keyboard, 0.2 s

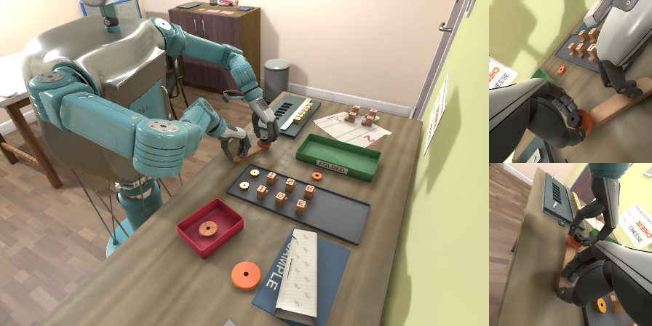R -48 593 777, 1 100 1, 90 -1 44, 19, tips 15 30 124, 24 64 125, 7 64 125. L 51 577 855, 0 100 0, -74 0 68, 33, tips 15 -23 124, 24 -71 125, 6 -71 125. Base. Camera 623, -2 63 78, 100 3 0

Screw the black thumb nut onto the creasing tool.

R> z3 middle -1 -1 0 L> q17 x6 thumb 0 -3 0 index 0 4 0 middle 0 3 0
